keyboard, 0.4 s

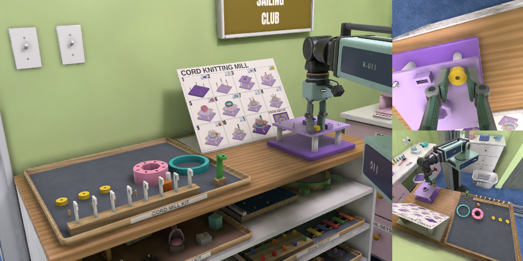R 344 321 1088, 0 100 0, -94 0 -35, 26. Base. Camera 421, -1 28 96, 100 5 0

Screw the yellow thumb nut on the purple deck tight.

> z15
